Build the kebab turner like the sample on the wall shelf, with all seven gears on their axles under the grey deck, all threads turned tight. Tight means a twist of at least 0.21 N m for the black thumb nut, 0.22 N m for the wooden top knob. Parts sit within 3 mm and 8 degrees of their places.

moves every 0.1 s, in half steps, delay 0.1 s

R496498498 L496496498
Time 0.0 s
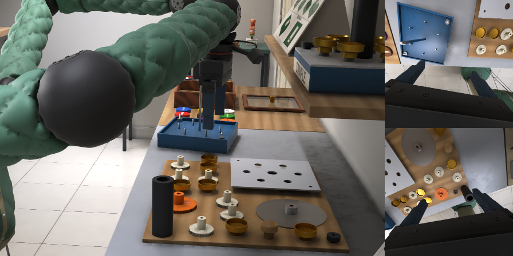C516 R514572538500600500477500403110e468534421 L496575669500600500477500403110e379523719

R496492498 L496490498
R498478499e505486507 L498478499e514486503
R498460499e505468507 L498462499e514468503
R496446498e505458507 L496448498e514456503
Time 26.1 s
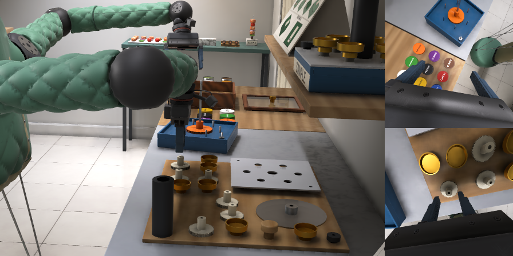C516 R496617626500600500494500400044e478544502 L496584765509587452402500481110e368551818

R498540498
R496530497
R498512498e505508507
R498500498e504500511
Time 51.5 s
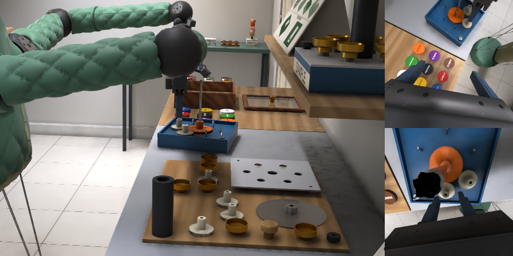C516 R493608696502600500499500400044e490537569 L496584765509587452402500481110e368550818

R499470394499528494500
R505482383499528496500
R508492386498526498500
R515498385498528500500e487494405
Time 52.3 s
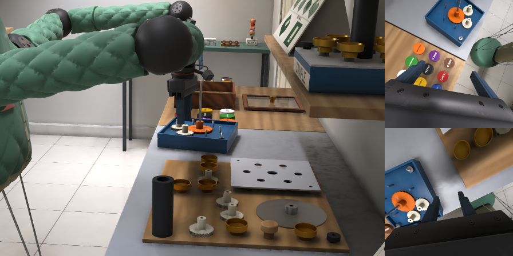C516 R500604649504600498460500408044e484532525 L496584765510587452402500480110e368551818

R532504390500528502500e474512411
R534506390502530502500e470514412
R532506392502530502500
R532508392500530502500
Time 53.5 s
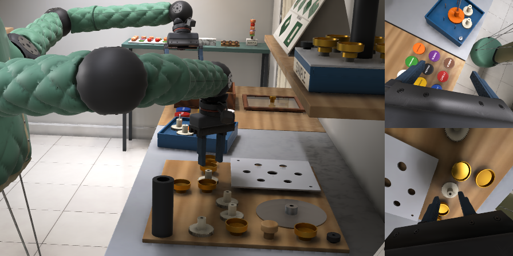C516 R516616600500600500417500444044e467541485 L496584765509587452402500480110e367551818

hold
R495512495
R491530494502500500500
R492540497
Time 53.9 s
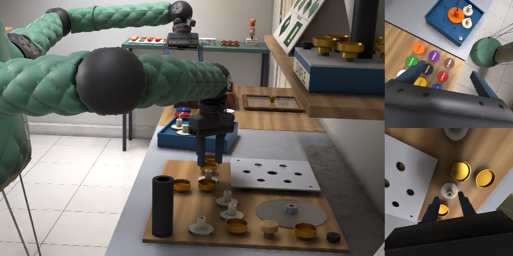C516 R515619599500600500417500444044e467542484 L496584765509587452402500481110e368551818

R496538499
R498524500
hold
hold
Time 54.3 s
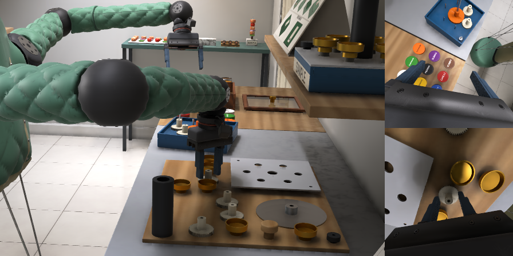C516 R515625600500600500417500443044e467546484 L496584765509587452402500480110e367551818

hold
R498496498500500498460
R498498498500500498460
R498498498500500500460
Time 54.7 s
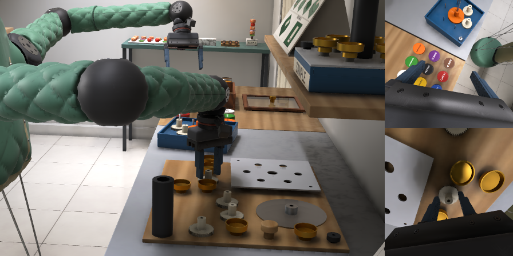C516 R515625599500600500417501443027e467545484 L496584765509587452402500480110e368551818

R498498500500500500473
hold
hold
R496496497
hold
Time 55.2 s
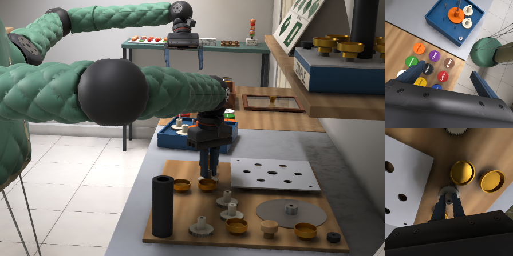C516 R515625600500600500418500443017e467545484 L496584765509587452402500480110e368551818

hold
hold
R498476502498500500500
R497452506496500497500
R490432527493500495500e516454539
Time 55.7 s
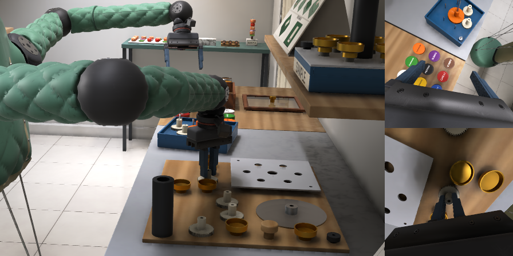C516 R515622600501600499418500443017e467543485 L496584765509587452402500480110e367551818

R484424548491500494500
R478428571491500494500
R476444585495500495500
R475460593495500495500e541468594
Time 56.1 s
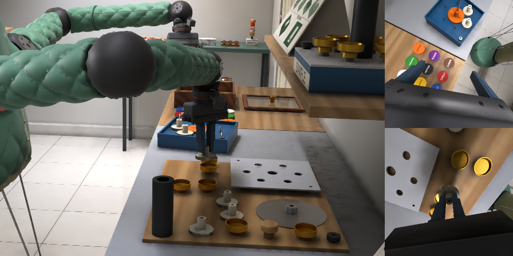C516 R511608611504600493417500444017e472532498 L496584765509587452402500480110e367551818

R476468595e539468598
R476474599498500498500e538476601
R475478603498500498500
R475482601
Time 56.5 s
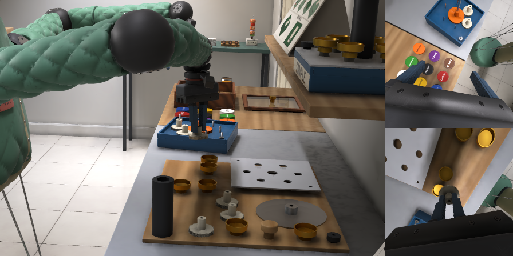C516 R507602632506599491417500444017e480526517 L496584765509587452402500481110e368551818

R477482602498500498500
R477484602
R477486602498498498500e522492613
R479488602e518494614
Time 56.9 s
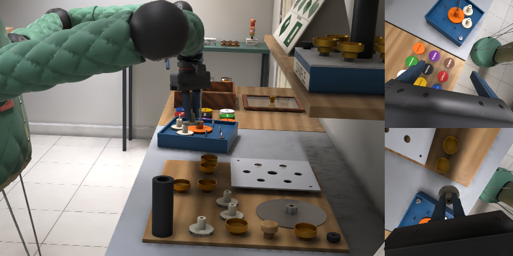C516 R502599654507599489417500444017e484523538 L496584765509587452402500481110e368551818

R479488604498500498500
R481490604
R483490603
R487492603
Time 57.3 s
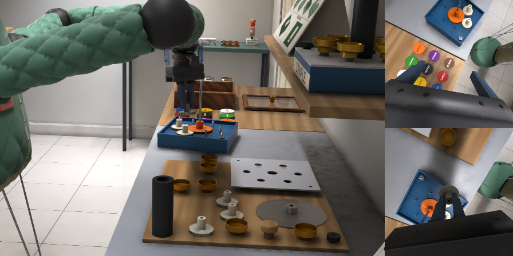C516 R499597676508599488418500443017e486522560 L496584765509587452402500481110e368551818

R493496604
R502504602504500501500e498524609
R510514601506500503500e497534605
R524532591511500506500e502554585
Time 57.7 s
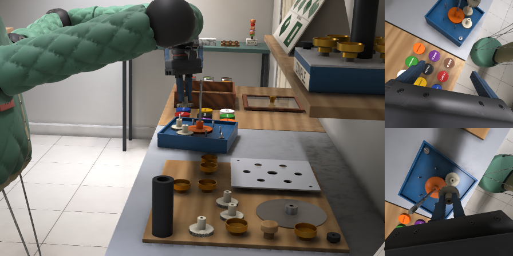C516 R498598699507599489418500443017e486526581 L496584765509587452402500481110e368551818

R534546575517500509500
R531550546517500509500
R521544522515500508500
R507524505
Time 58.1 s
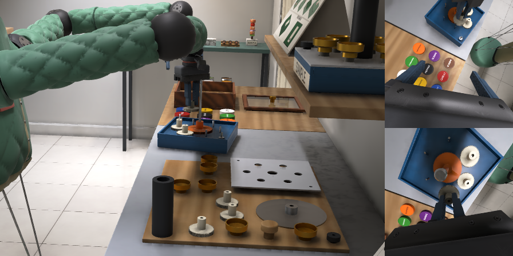C516 R504608713501600498418500443017e488538588 L496584765509587452402500481110e368551818

hold
hold
hold
R498502498
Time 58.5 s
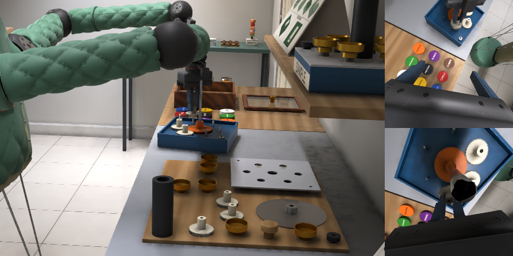C516 R505610713500600500418500443017e488539588 L496584765510587452402500480110e368551818

R498508498
R498508498
R498506500
hold
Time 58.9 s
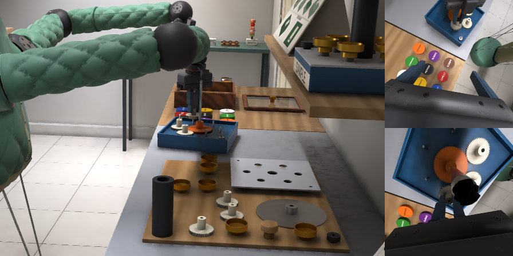C516 R505612713500600500418500443017e488540588 L496584765509587452402500480110e368551818

hold
hold
hold
R496500497
R496502497
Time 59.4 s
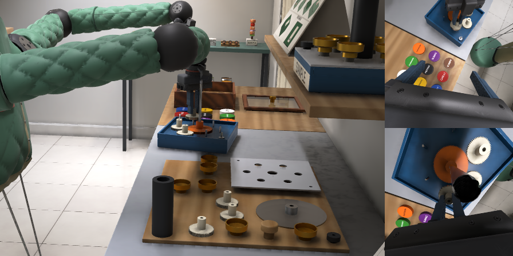C516 R505612713500600500418500443017e488540588 L496584765509587452402500480110e368551818

R498504498
R498506498
R498508498
hold
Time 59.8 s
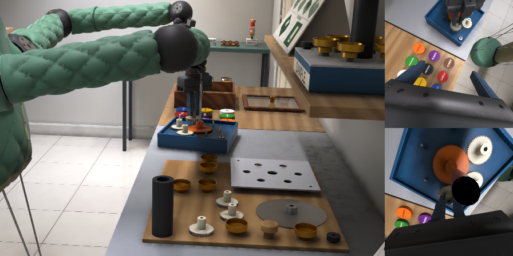C516 R505614713500600500418500443017e489541588 L496584765509587452402500480110e368551818

hold
hold
R496506497
R496514497
R498518498
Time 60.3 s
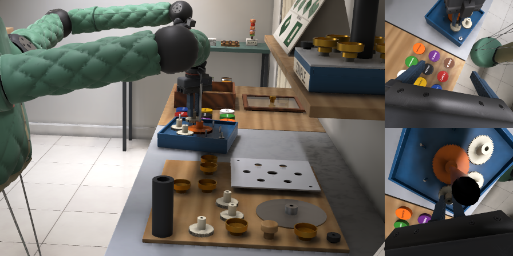C516 R505616713500600500418500443017e489542588 L496584765509587452402500480110e368551818

R498514498
hold
hold
hold
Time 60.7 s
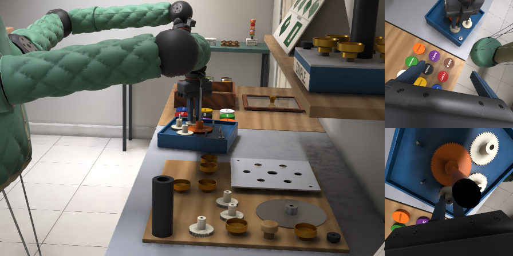C516 R505618713500600500418500443017e489543588 L496584765509587452402500480110e368551818

R496498499502500500521
hold
R498498498500500500500
hold
hold
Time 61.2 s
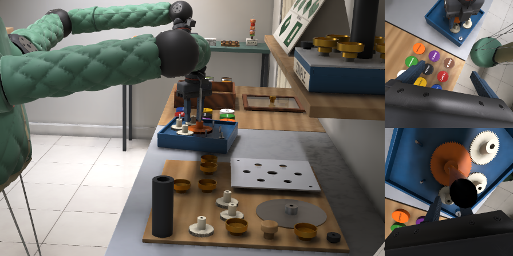C516 R505618713500600501418500443038e489543588 L496584765509587452402500480110e368551818

hold
R498474498500500500506
R495450495498502498500
R483424483491504492500
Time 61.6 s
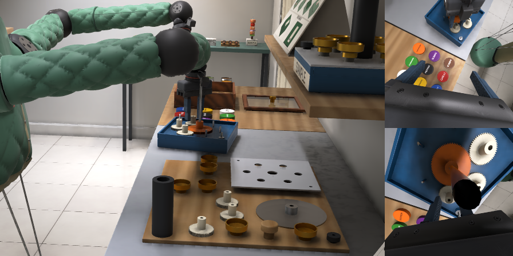C516 R505614713500600500417500444044e489541588 L496584765509587452402500480110e368551818

R469418465482506489500
R459422439480506489500
R461442419484508489500
R472458400491510494500e496454439
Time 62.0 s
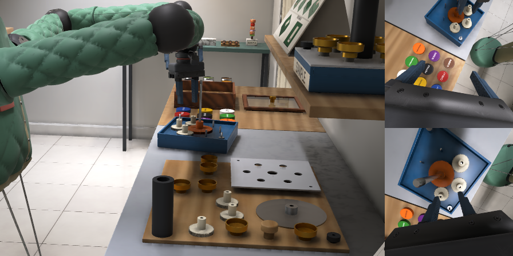C516 R498599702508599488415501448044e486525583 L496584765510587452402500480110e368551818

R483476392494510497500
R497488384498510500500
R503496385500510502500
R510500386500512502500
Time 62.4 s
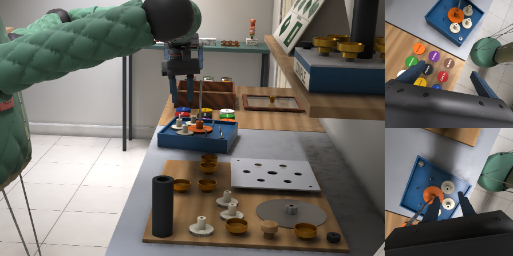C516 R497596679508599486411501454044e485520562 L496584765509587452402500480110e368551818

R514504391502510502500
R520504392502510502500e495510404
R522506390502510502500e491510405
R522506392504510501500e487512407
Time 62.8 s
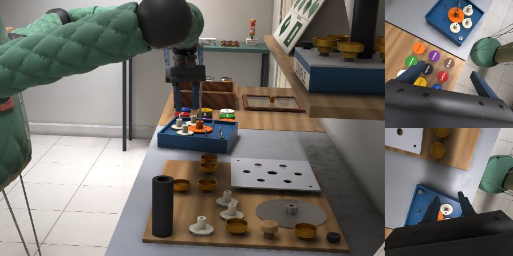C516 R501598657506599486408500461044e484521540 L496584765510587452402500480110e368551818

R524508390504510501500
R526508393504510503500
R525508395504510503500
R527508395504510503500
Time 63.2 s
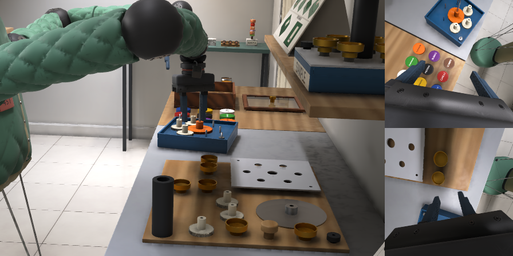C516 R506600634504599489405500467044e479524518 L496584765510587452402500480110e368551818

R525508395504508501500e471520416
R525510397504508501500e469518420
R525508395504510501500
R528510393504510501500
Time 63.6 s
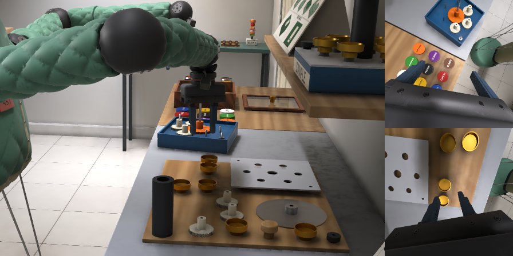C516 R512602612502600492403500474044e471528498 L496584765510587452402500480110e367551818

R527510395504510501500
R528512393504510501500e461524431
R525514395504510501500e460520437
R525516399504510501500
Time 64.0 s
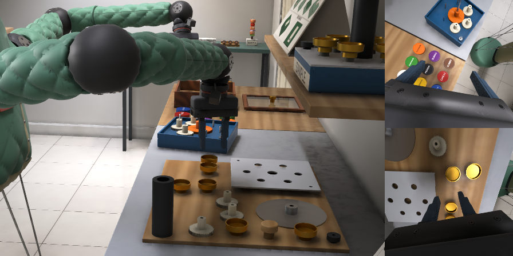C516 R518605591501600495402501481044e461533481 L496584765510587452402500480110e367551818

R527520397504510501500
R527526399504512501500
R523532407504512501500
R518534428504510501500e477530468
